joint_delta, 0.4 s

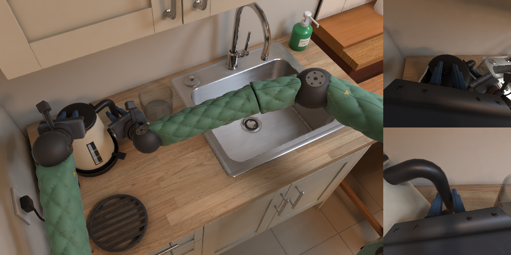R joints 89 -21 -107 59 -161 60 97, 894 514 1029, 92 27 -30, 28 -96 2, 23. L joints 27 67 -4 99 -103 55 -7, 838 640 1153, 83 -25 -49, -29 -96 -1, 23. Torso joints 687. Camera 154 572 1930, 52 -24 -82, -44 -90 -1

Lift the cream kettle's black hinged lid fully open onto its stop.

R499503503504497499509477 L565512440511440559501477
